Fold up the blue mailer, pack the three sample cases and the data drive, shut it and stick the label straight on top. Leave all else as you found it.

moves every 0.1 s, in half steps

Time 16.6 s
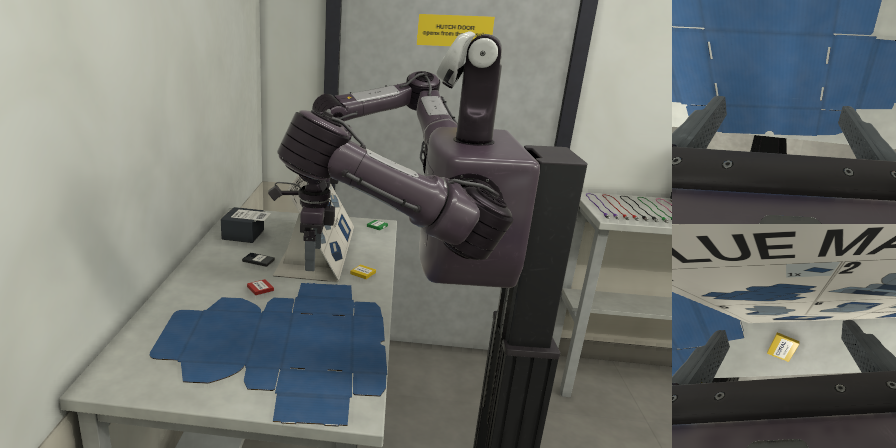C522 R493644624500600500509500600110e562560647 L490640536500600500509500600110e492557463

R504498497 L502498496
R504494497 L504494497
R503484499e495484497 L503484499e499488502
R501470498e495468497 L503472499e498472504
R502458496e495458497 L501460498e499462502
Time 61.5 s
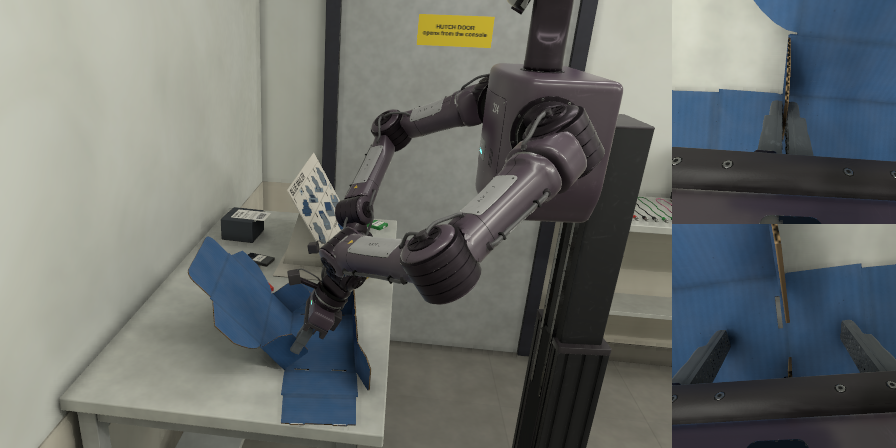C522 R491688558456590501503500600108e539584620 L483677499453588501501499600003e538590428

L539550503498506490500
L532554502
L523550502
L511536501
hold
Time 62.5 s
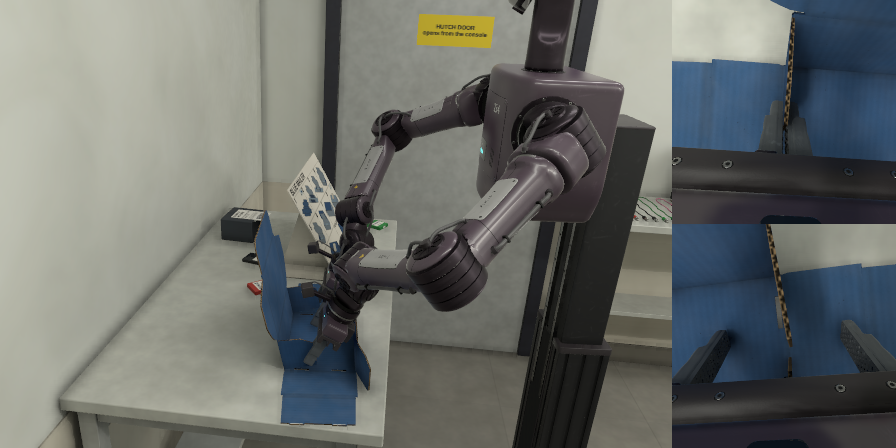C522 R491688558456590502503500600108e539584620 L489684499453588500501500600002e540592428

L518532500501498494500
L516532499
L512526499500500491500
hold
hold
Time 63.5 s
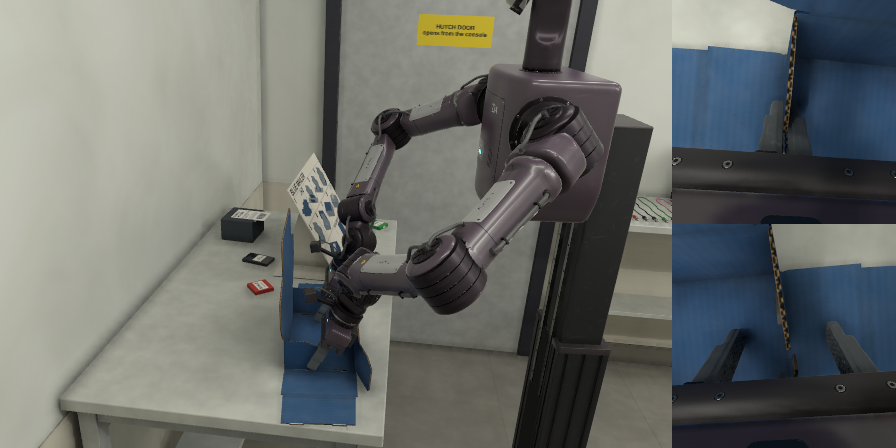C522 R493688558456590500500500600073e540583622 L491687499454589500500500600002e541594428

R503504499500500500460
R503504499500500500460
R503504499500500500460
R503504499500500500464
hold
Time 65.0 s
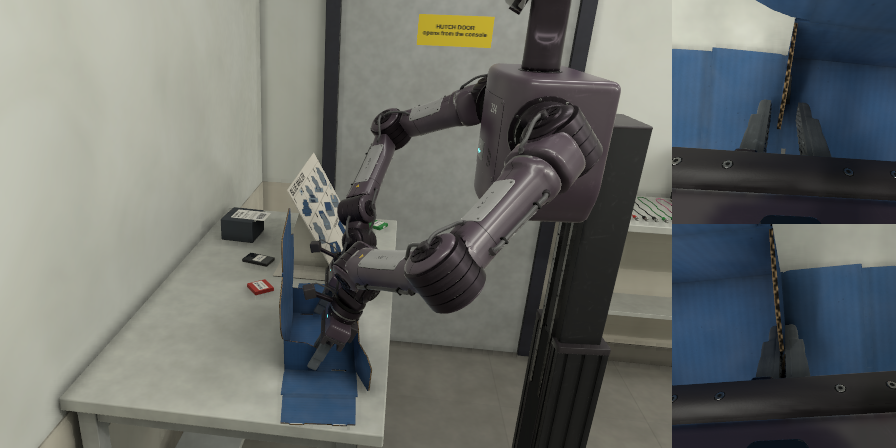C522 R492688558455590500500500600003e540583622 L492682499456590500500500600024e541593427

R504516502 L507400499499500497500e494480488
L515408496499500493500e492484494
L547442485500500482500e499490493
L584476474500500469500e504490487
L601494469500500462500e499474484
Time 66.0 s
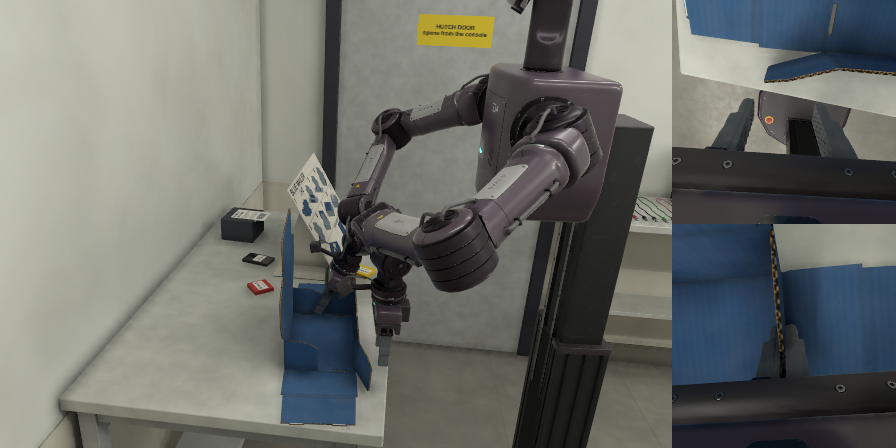C522 R492688558456590500500500600003e540583622 L527670488498600500500500600056e541580418

L510582498500500496500e509538513
L503578499
L494548484
L482514467
L467500462
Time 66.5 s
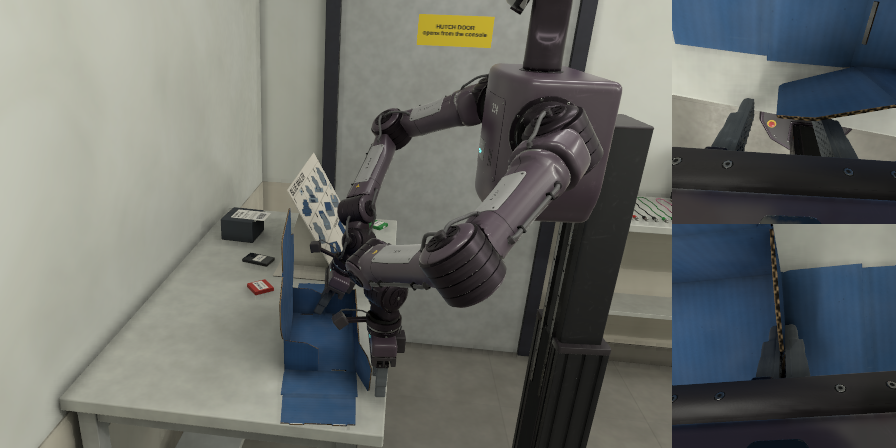C522 R492688558456590500500500600003e540583622 L525686483500600500500500600056e544585418

L452498466
L446498478
L445498494
L446498510
L448500524
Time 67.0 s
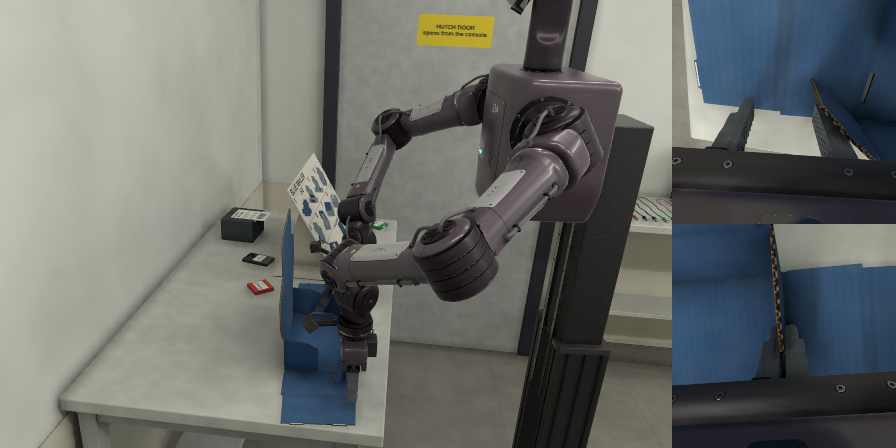C522 R492688558456590500500500600003e540583622 L512686480500600500500500600056e542584420

L453500542
L466498552
L481498553e468506549
L494498550
L506500547
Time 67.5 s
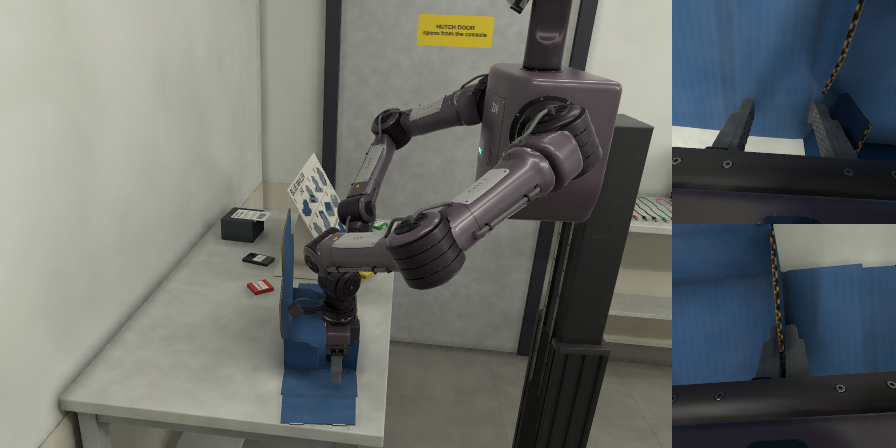C522 R492688558456590500500500600003e540583622 L504686494500600500500500600056e534586432

L516500545
L525500541
L531500533
L528500520
L523500513
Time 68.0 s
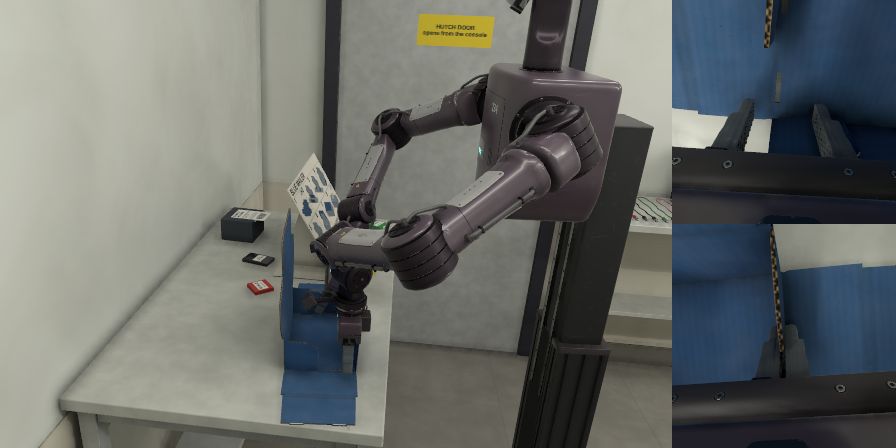C522 R492688558456590500500500600003e540583622 L511686502500600500500500600056e533589437

L514500507
L504500500
R503516504 L484500488
L466500473
L464500456
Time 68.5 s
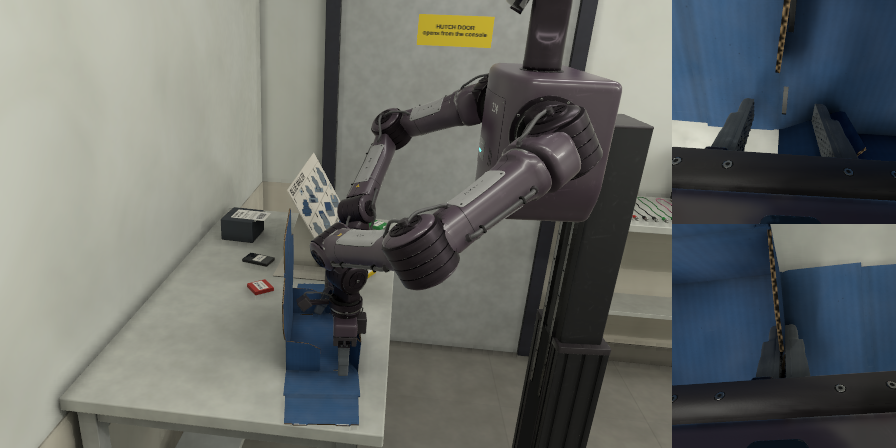C522 R492688558456590500500500600003e540583622 L507686499500600500500500600056e533589436

L472498447
L488498446e508482469
L503500448
L514500453
L516492461500500500460
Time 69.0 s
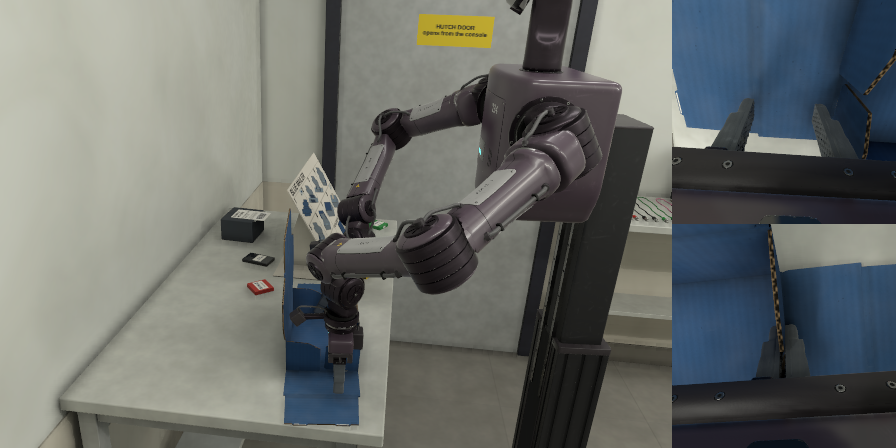C522 R492688558456590500500500600003e540583622 L506686484500600500500500600056e537585426

L506460469504500502460
L492432472510498507460
L475442455523496518500
L461468433534494525460
R503512504497500501500 L458482417540494528465
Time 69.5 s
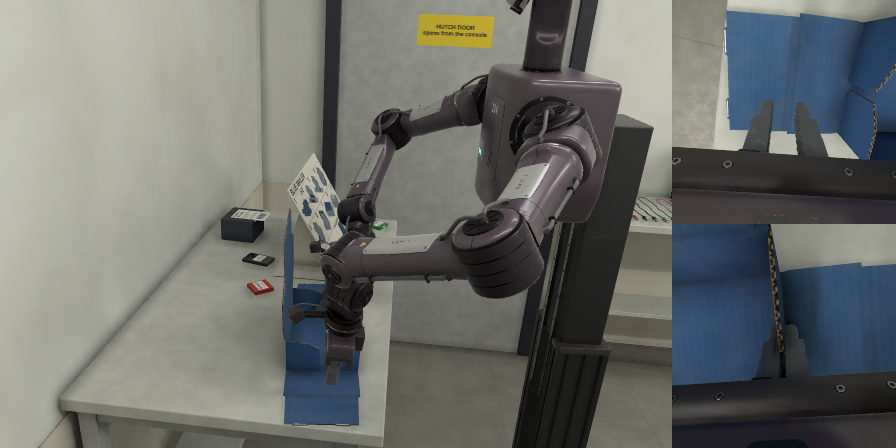C522 R492688558456590499500500600003e540583622 L500673471485597520498479598013e552576408

R503510504493500501500 L461488415538496527500
R503508504488500501500 L475510419531498519500
R503506504487500500500 L489538426522498509500
R502502505488500501500 L498568454514500502500e497516505
R503500504488500501500 L502584483e478534518
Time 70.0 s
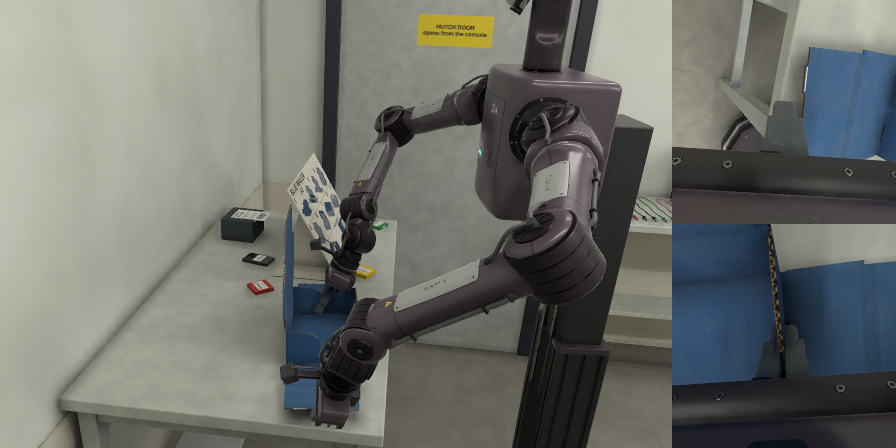C522 R492688558456589491500510600003e542582626 L495683453475588541500458591000e566572400

L503556499e481526515
hold
L502498501499498502500
L502498501
hold
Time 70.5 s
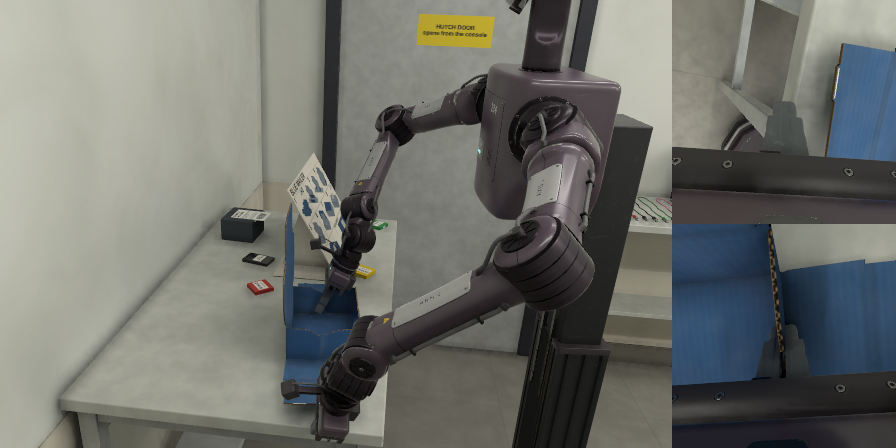C522 R493688558456589490500511599003e543581627 L495688453474588541500458591000e564575401

hold
hold
R503502504
L503500504
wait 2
L501498503
hold
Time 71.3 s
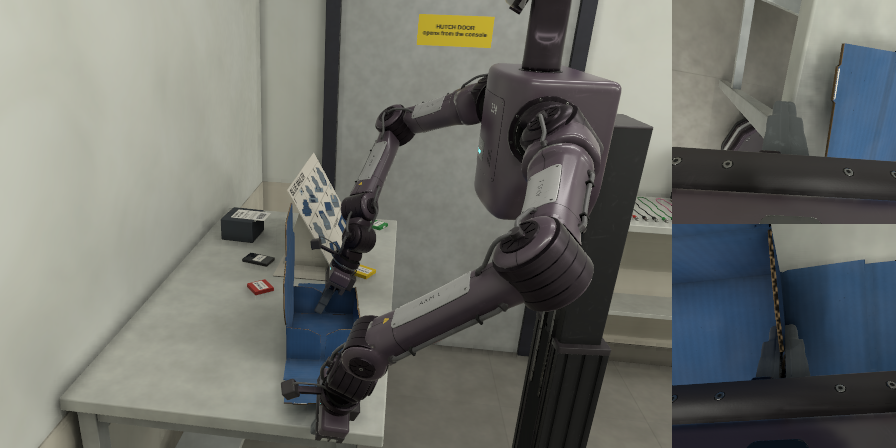C522 R493688558456589490500511599003e543581627 L495688453474588541500458591000e564576401

hold
L504498515
L510496536500498500500
L509480537
L499454520500500500514
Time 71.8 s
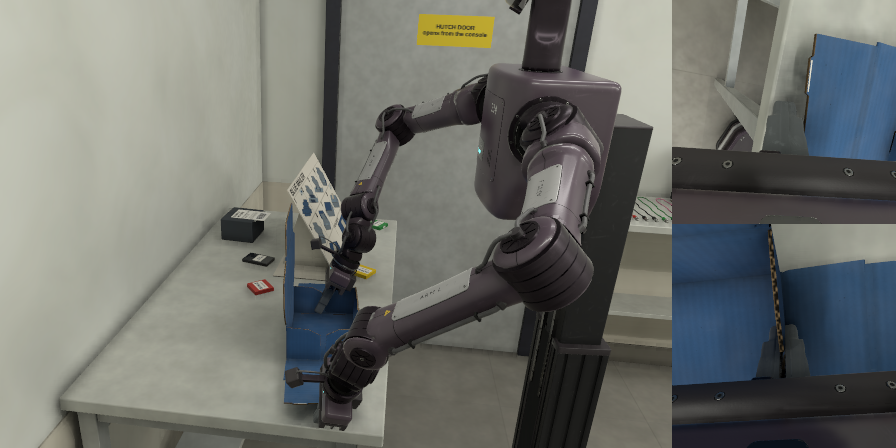C522 R493688558456589489500511599003e543581627 L496685459474588540499458591000e564576401

L496444505502500501510
L500448504506500501530
L500454513511500501500
L502458523516500499537
L502466528520500501500
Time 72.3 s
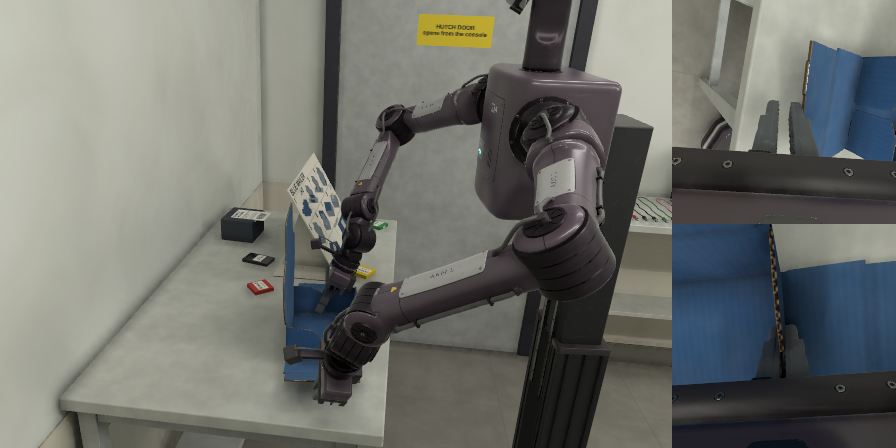C522 R493688559456589489500511599003e543581627 L495672461473583548498450586010e568570398

L506476534521502501540
L509488542524502501540
L503496548524500501540
L499502553521500501540
L501508558521500501538
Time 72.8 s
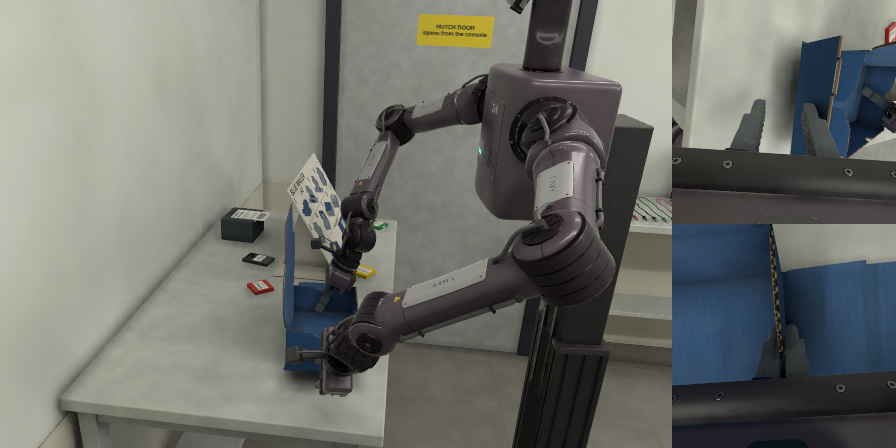C522 R493688560456589492500509600003e543581627 L496670471473573563499434575035e568572399

L502518561524500501500e476532517
L502524552526500501500
R503504495500500500500 L500526547523500502500
R503504495509500500500 L501526540518500500500
R503508495513500502500 L500516531509500500500
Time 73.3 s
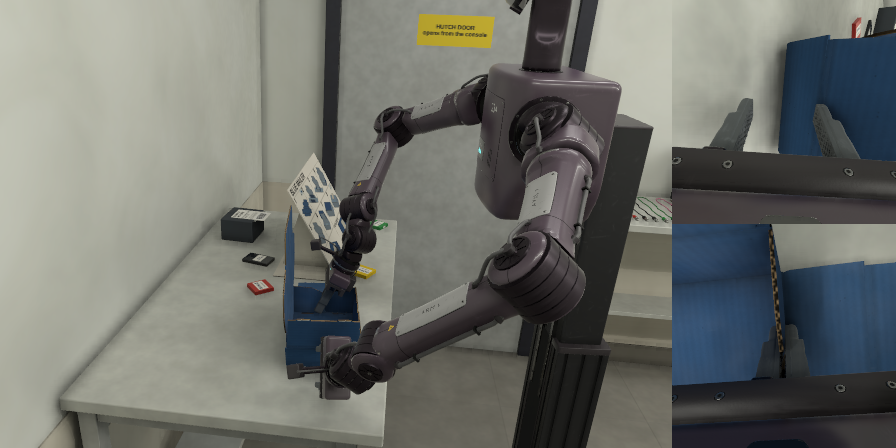C522 R493688559456590495500505600003e542582625 L496676484474557578499419558058e564582404

R503514495511500501500e483508474 L501502525500500500500
R504516497506500501500 L499484524493500501500
L500472529491500500504
L500468533491500500500
L500472538488500501506
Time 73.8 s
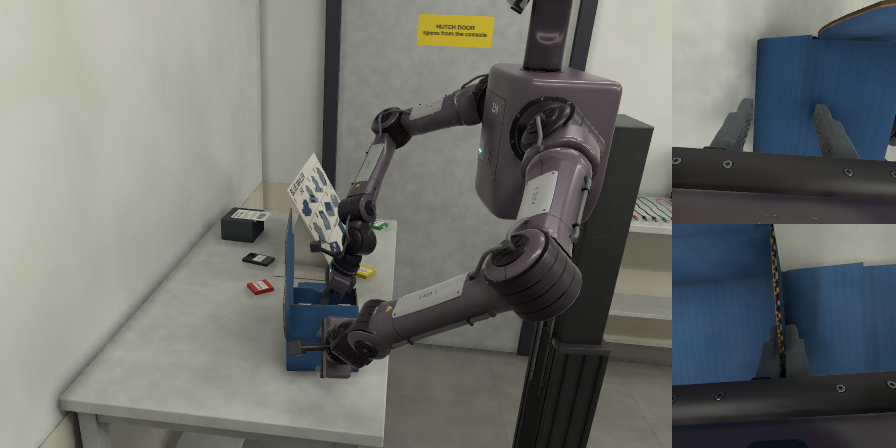C522 R493688558456590500499500600003e540582622 L496671493473561575500423563064e562581404

L499478539487500500500
L498482541489500499500
L500488542489500499500
L500492542487500500504
L501502536476500499500e463504522
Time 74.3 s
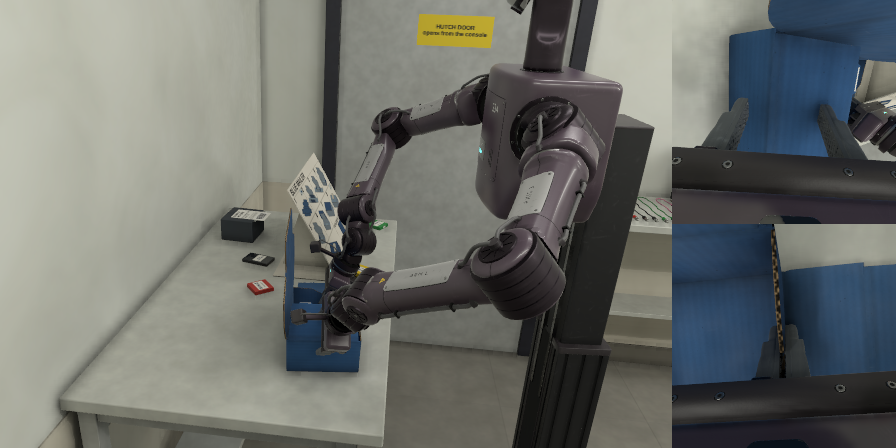C522 R493688558456590500499500600003e540582622 L496668503473570566499432573067e558582406

L501518525463500498500
L501524516457500497500
L501526507456500499495
L501524503459500498500
L501524498461500499500
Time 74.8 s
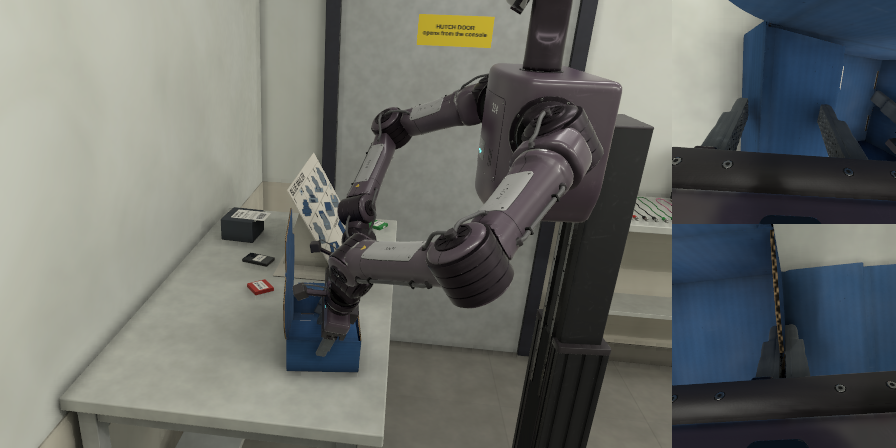C522 R493688558456590500499500600003e540582622 L496674506474590535499463593063e546584416

L501516498471500500505
L501508498487500500500
hold
hold
hold
hold
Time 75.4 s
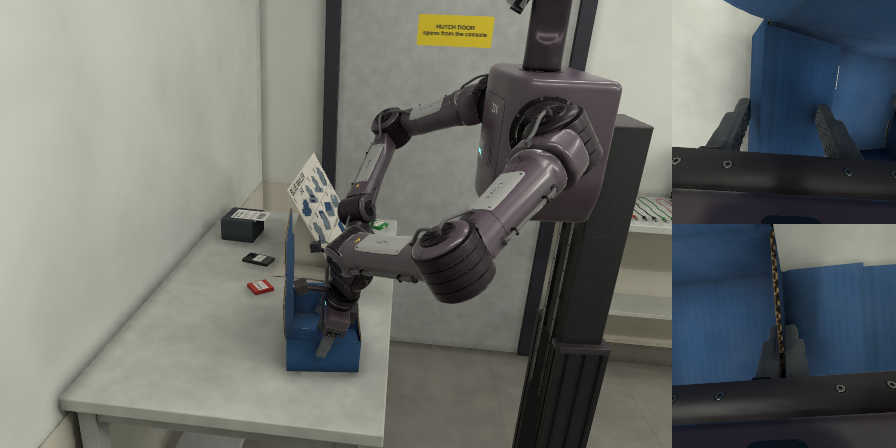C522 R493688558456590500499500600003e540582622 L496675505473593526499472596062e542585421

hold
L502510496483500498493e475502528
L501520494470500499483e457504553
L501524494468500498500
L500526491470500497476
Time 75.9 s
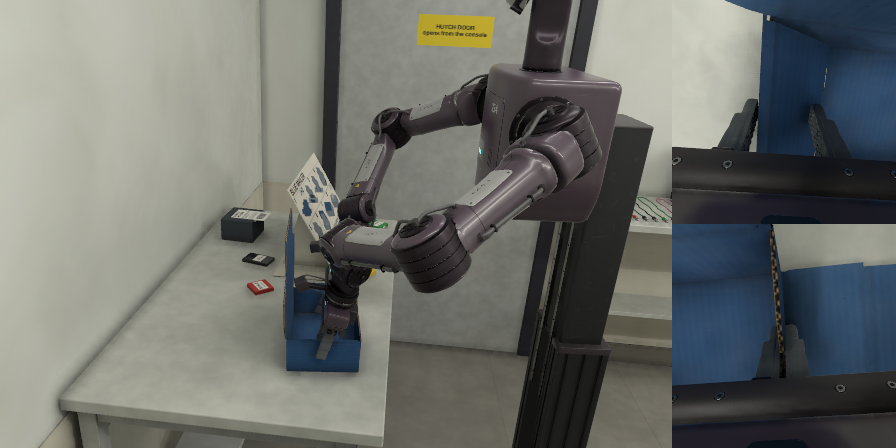C522 R493688558456590500499500600003e540582622 L496679504474596507499492600043e535586429

L503528488478500494500
L507534495489500490495
L506538492496500485496
L502530492499500484482
L499516488501500489500
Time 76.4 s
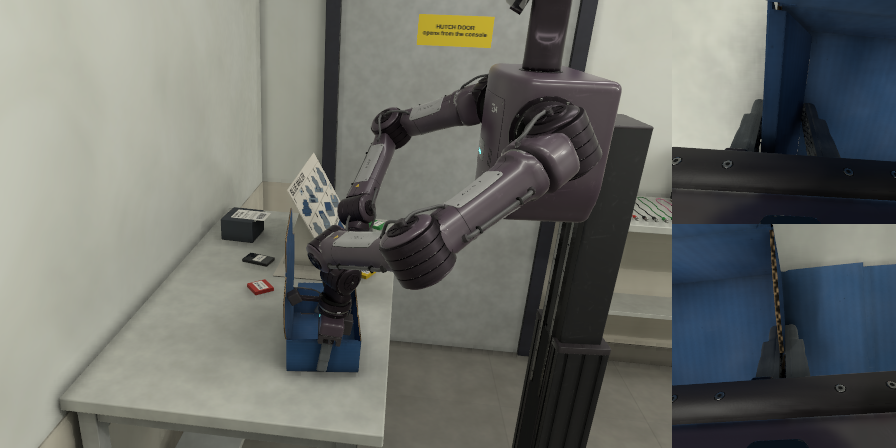C522 R493688558456590500499500600003e540582622 L497687502484599500499500600035e532590438

L499504484
L501500485
L500500487497500501500
L500500487496500500470
hold
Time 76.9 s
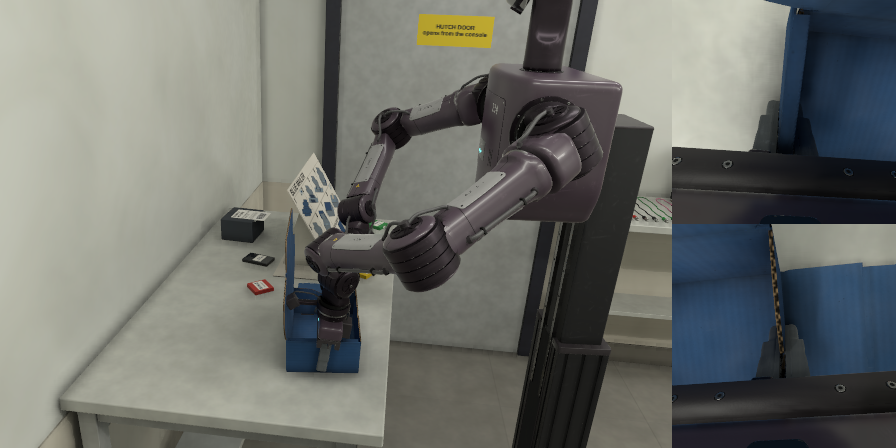C522 R493688558456590500499500600003e540583622 L497687499486599500498500600009e533589436

hold
hold
L498500504500500509497
L495500502500500518500
L493500501500500529500
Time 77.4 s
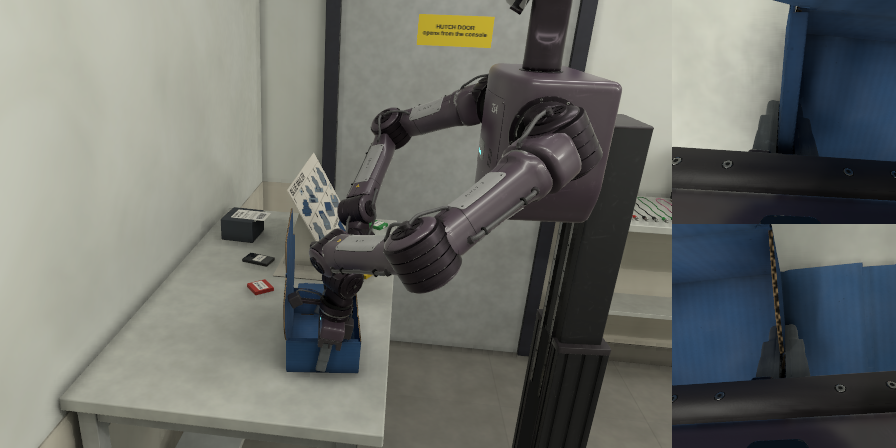C522 R493688558456590500499500600003e540583622 L496687499479598500499500600009e533589435

L490502502500500538508
L490506502500500538500e510498483
L495508502499500530500
L496510503499500521500
L501516503501500516500
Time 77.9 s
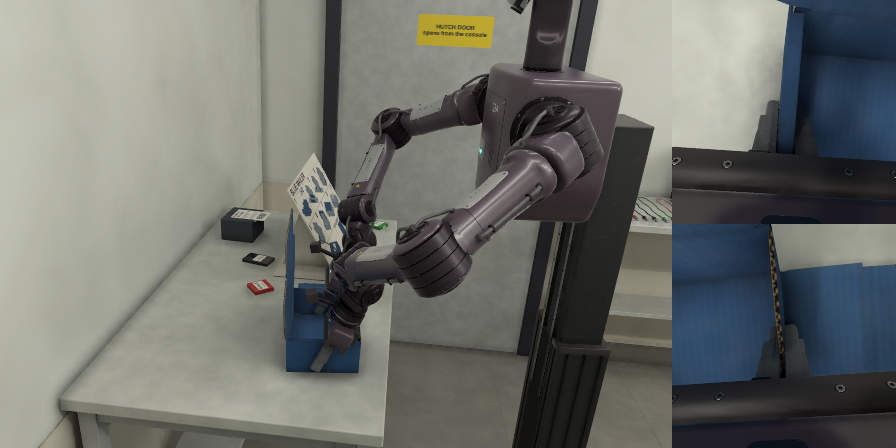C522 R493688558456590500499500600003e540583622 L493687499456590499499500600010e536589431

L504516502501500516500
L504514502499500515500
L507504503500500504500
R503514504501500503520 L512494503501500494490
L510492503499500493500
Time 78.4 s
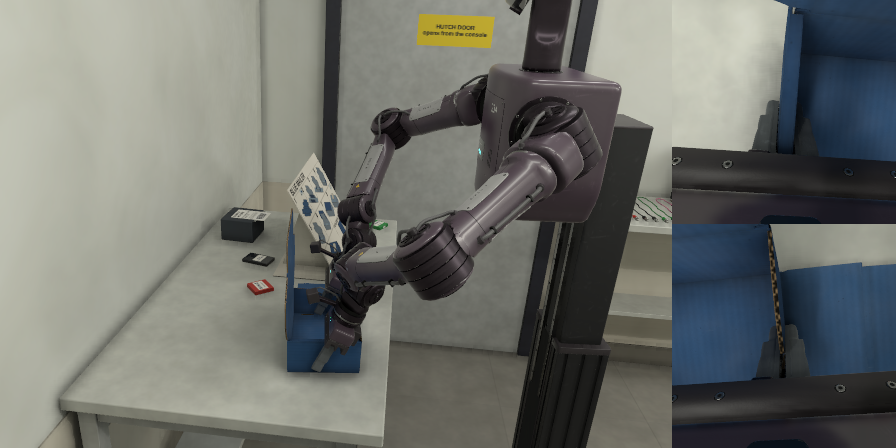C522 R493688558456590499499500600003e540583622 L494686499457590499498500600010e537589430

hold
hold
hold
R503512504502502501500
R504504500
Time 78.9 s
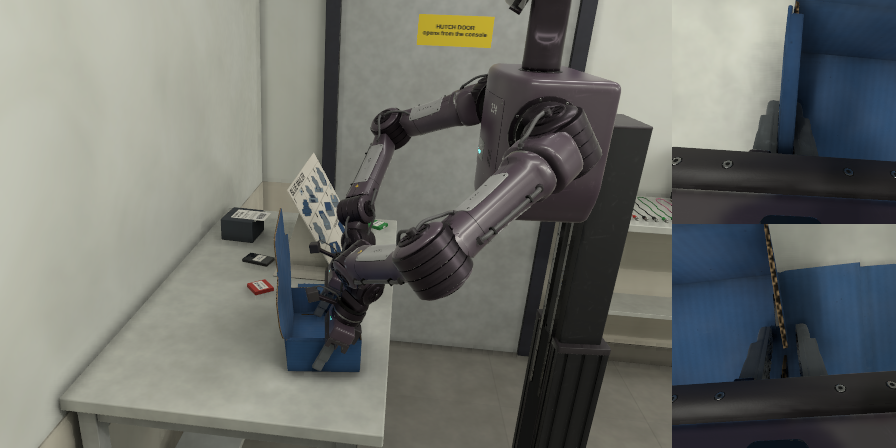C522 R493688558457590500500500600022e540583622 L494686499458591498498501600009e537589430

R504466500
R504420502501500503478e502468523
R505396509496502503500e507454532
R513400519492502498500 L503496499502500501500
R529428545484504492500
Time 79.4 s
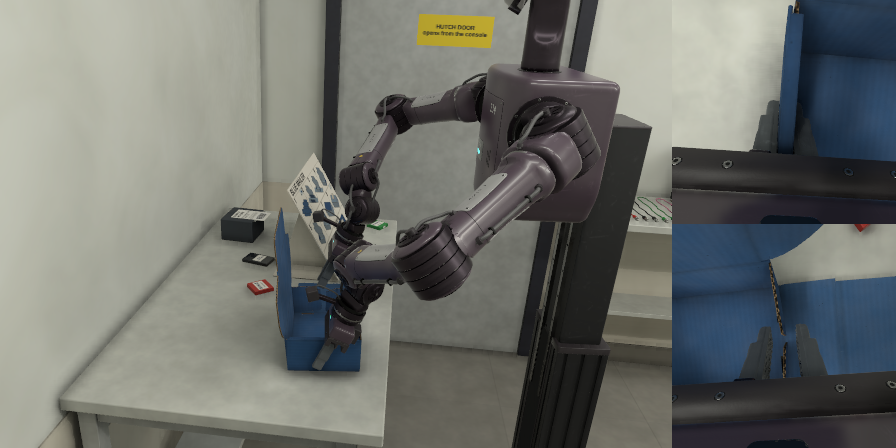C522 R495667561457590496501505600021e543574630 L494686499458591499499500600009e537589430

R544456570474506485500 L503498499
R553474583467506482500 L506498492504504500500
R554486586466506484500 L509498482507508499500
R548510581468506487500 L508498475509508500500
R535534575471504491500 L509498473509506500500
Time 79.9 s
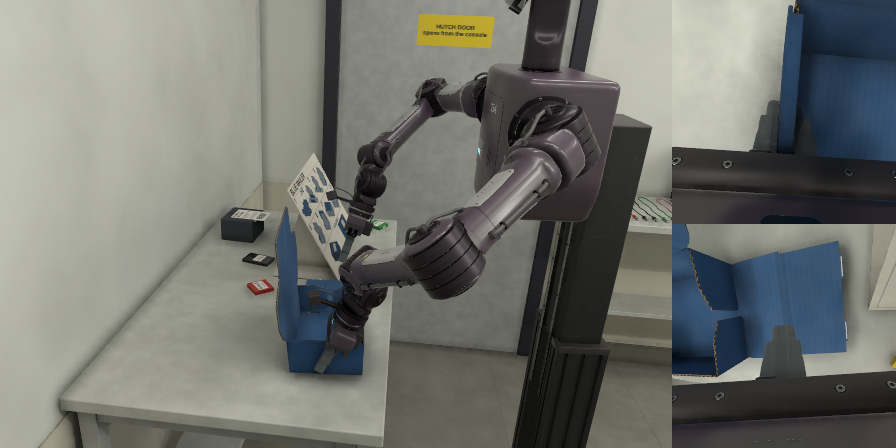C522 R509665584469591471509533594000e573565651 L495685495458591505504496600009e539586424

R521562563478502494500 L508500470509506500500
R510584549487500500500e499514497 L507500472509508500500
R504596529493500501500 L504500473509508500500
R502592510 L507498477509508500500
R504558500 L507498486506504501500
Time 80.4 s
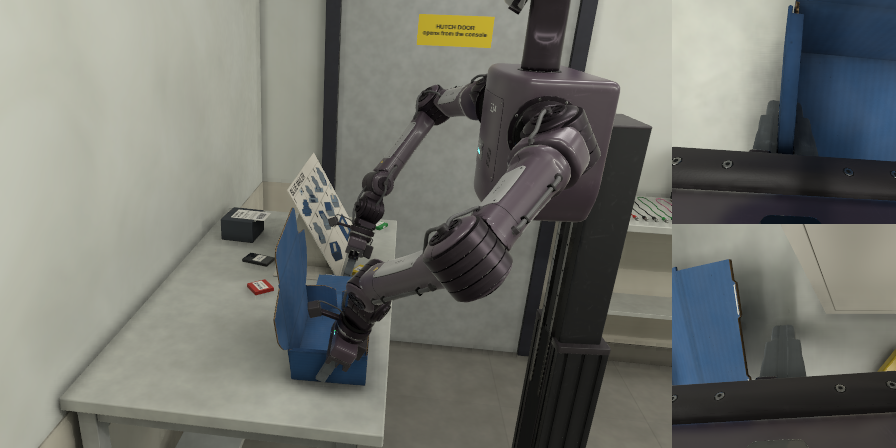C522 R511688593471588462510542590000e573570650 L496685489460590515511488599009e545582415

R504518497
R503500499
hold
hold
hold
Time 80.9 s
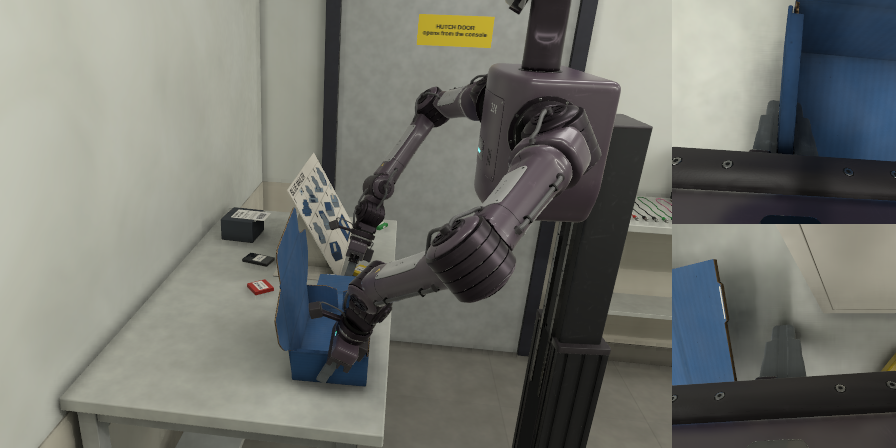C522 R511689593470588463510542590000e573572650 L497685489459590515511488599009e546581414

R499498497 L500500496
R499496497
hold
hold
hold
R501500479
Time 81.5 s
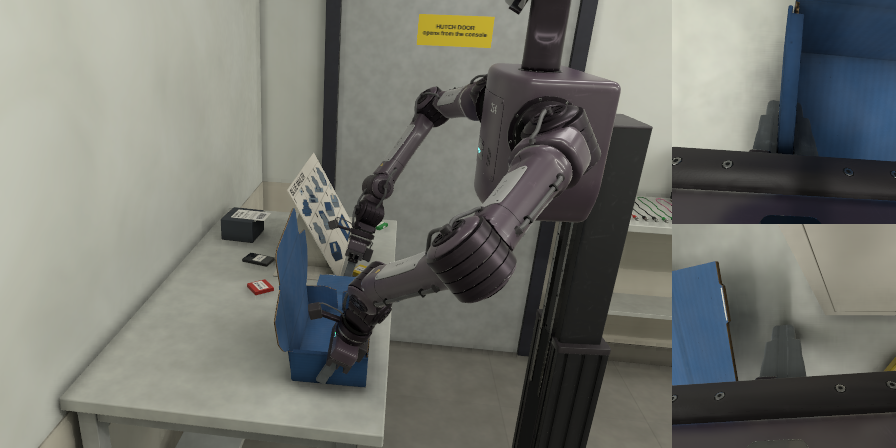C522 R510688593470588463510542590000e572572650 L497686488459590515511488599009e546581414

R500494462
R499470471
R496448489499500502514
R497444496496498500510
R500450496491498500530
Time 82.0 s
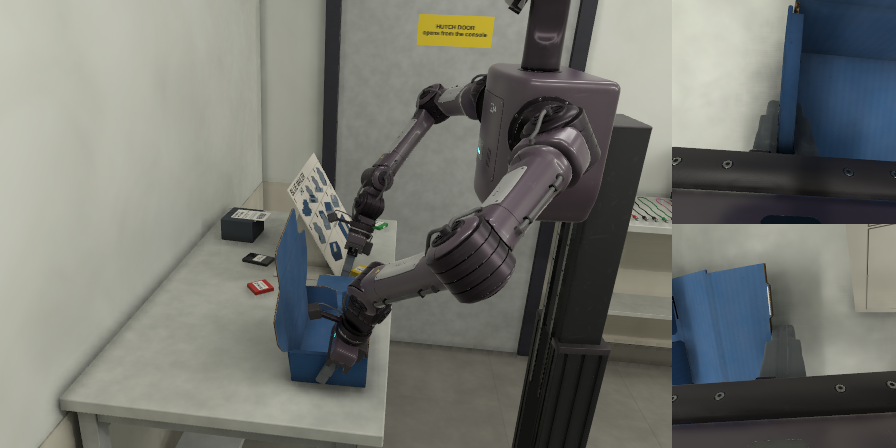C522 R509679587470587461509543590001e574569651 L497686488459590515510488599009e546581414

R502458487486500502500
R501460476483500503536 L503498504
R502470468479500501500
R505480462477500502540
R504490455477500502533
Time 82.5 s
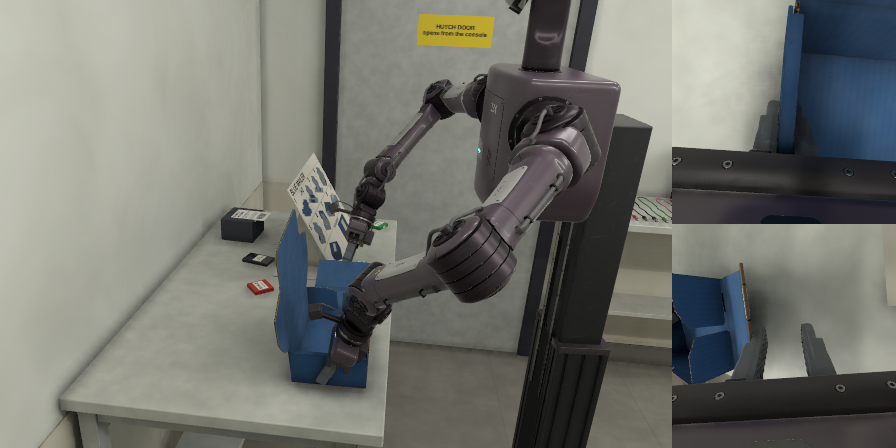C522 R509671583469580449509556583032e578567653 L497686488459590515511489599009e546581414

R499498451477500502500e479514492
R498506444477498502500e470520488
R497514441477498502500
R499520446477500502500
R498522453476500504500
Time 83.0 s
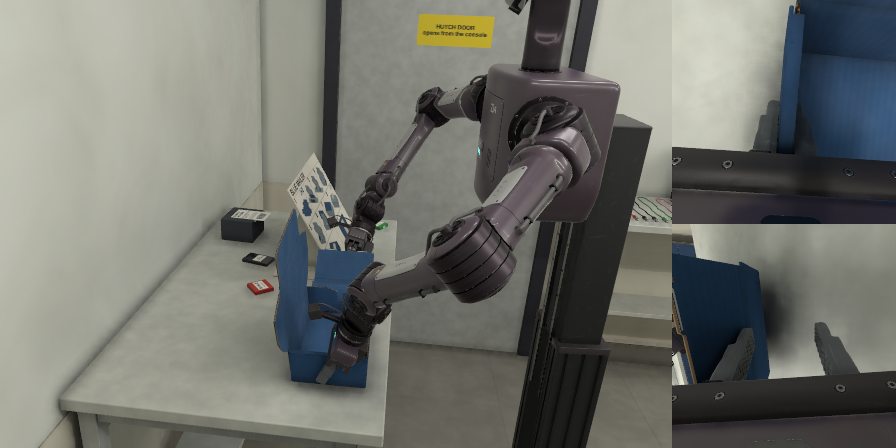C522 R508673568467565431507574567058e573573650 L497686488459590515511488599009e546581414

R499524460479500503500 L504500502493500501500
R499522464486500502500 L503500504486500502500e476504522
R499510471 L502500505486500502500
R499494479502500501500 L500500504488500501500
R499478475506500501500 L502500501493500501500
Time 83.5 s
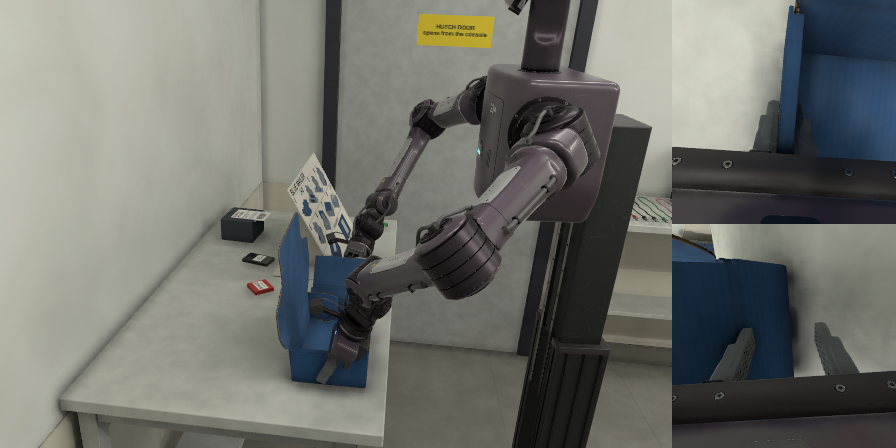C522 R507677559466556425506581558058e569580646 L497686489458591507511498599009e542583418

R500468469509500500504
R500466462512500499500
R499472462512500499506e477488493
R497482461512500499500e472494489
R498484457509500500504
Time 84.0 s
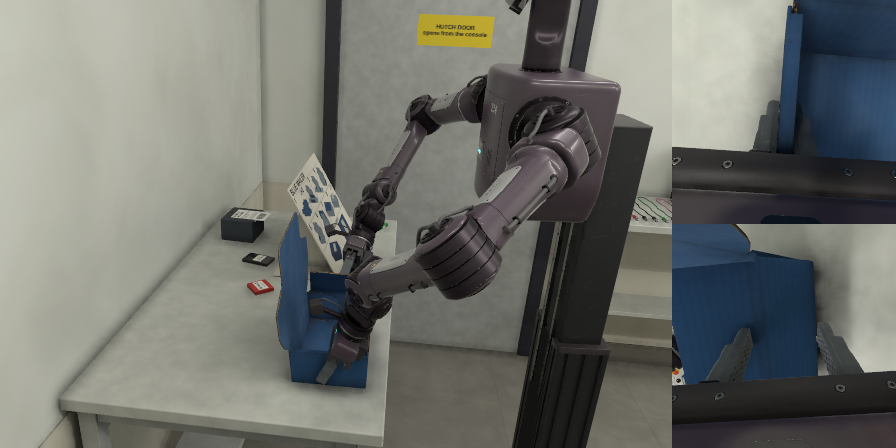C522 R506670551467565432507574567063e565577645 L497686488458591507511497599009e543582418

R499486455512500499500
R499494460517500497500
R500510469529498496500
R502522481540500495500
R503524490544500497500
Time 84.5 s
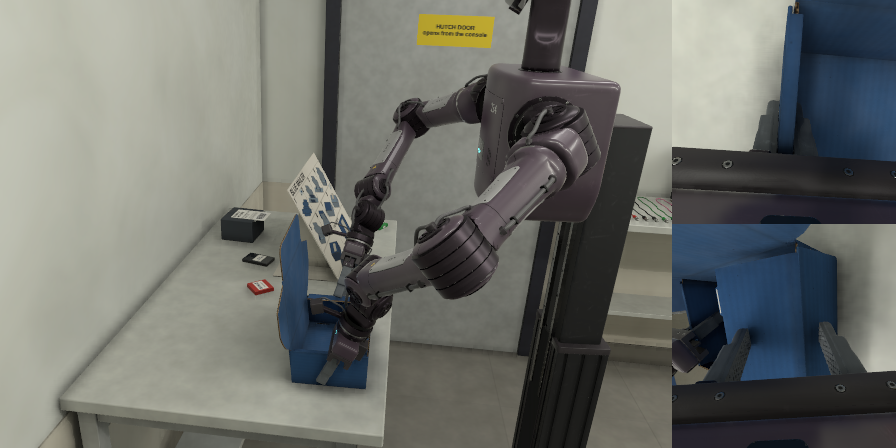C522 R505670542469577444509561579066e555579639 L497686488458591504511500599009e542583419

R502524496544500497496e437504446
R503524499541500498500e436504438
R502522501537500498500
R501514503523500498506
hold
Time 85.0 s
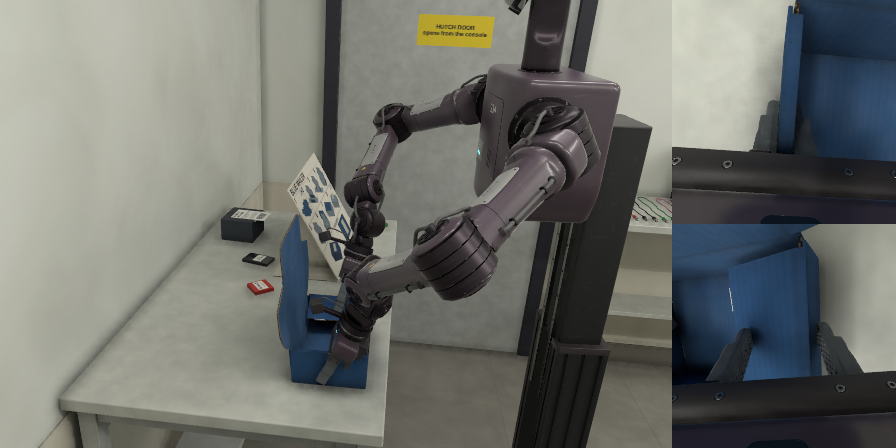C522 R505675541471593475510528595062e541580626 L497686488458591505511500599009e542583419

hold
hold
hold
hold
hold
